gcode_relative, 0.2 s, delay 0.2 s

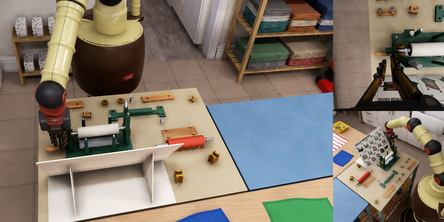R 507 -502 94, -21 9 -97, 39 92 0, 13. Base. Camera 1307 -782 1017, -53 51 -68, 62 78 11

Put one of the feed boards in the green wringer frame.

G91 G1 X0.1 Y0.4 Z28.7
